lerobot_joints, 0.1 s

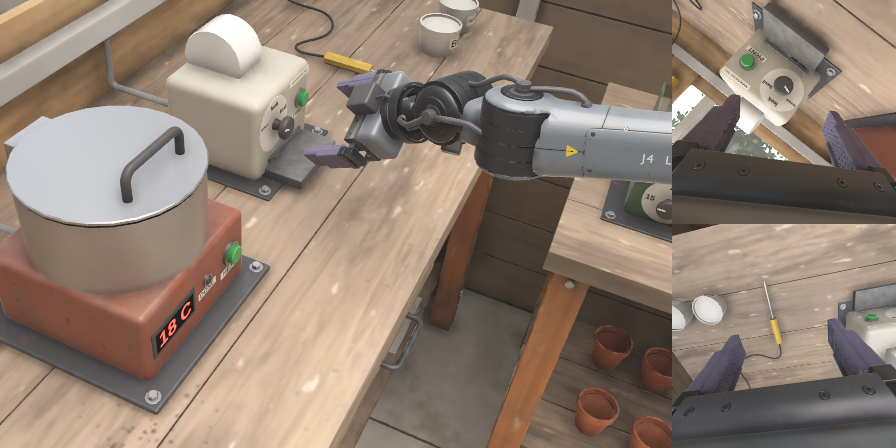R joints 92 16 -111 74 -71 7 149, 556 -108 1189, 0 0 -100, 0 100 0, 94. L joints -6 9 0 89 -24 -24 42, 550 211 1042, 78 -30 -54, 0 87 -49, 94. Torso joints 723. Camera 250 968 1584, 26 -70 -66, -91 -41 8
{"right_j1.pos": 91.6, "right_j2.pos": 15.9, "right_j3.pos": -110.7, "right_j4.pos": 74.0, "right_j5.pos": -70.9, "right_j6.pos": 6.9, "right_j7.pos": 149.0, "right_grip.pos": 100, "left_j1.pos": -5.6, "left_j2.pos": 8.9, "left_j3.pos": 0.3, "left_j4.pos": 89.3, "left_j5.pos": -24.2, "left_j6.pos": -23.5, "left_j7.pos": 41.9, "left_grip.pos": 100, "t1.pos": 722.9}

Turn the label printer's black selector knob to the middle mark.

{"right_j1.pos": 91.6, "right_j2.pos": 15.9, "right_j3.pos": -110.7, "right_j4.pos": 74.0, "right_j5.pos": -70.9, "right_j6.pos": 7.0, "right_j7.pos": 149.0, "right_grip.pos": 100, "left_j1.pos": 1.1, "left_j2.pos": 7.1, "left_j3.pos": -2.0, "left_j4.pos": 78.9, "left_j5.pos": -21.4, "left_j6.pos": -20.8, "left_j7.pos": 38.9, "left_grip.pos": 57, "t1.pos": 723.0}
